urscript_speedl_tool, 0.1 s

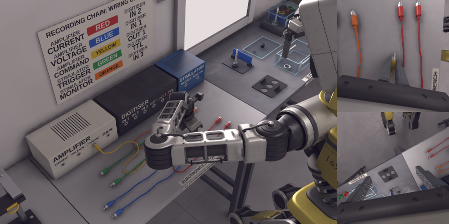R 461 733 1103, 0 100 0, -88 0 -48, 110. L 97 1020 972, 29 94 19, 56 0 -83, 12. Base. Camera 1821, 0 69 73, 100 0 0

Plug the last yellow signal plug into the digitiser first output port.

speedl(in_tool([0.000, 0.000, 0.000, 0.00, 0.00, 0.00]), a=5) # right
rq_move(0) # right
speedl(in_tool([0.041, -0.042, -0.157, 0.28, 0.00, -0.77]), a=5) # left
rq_move(255) # left
set_base([0.000, 0.000, 0.00])
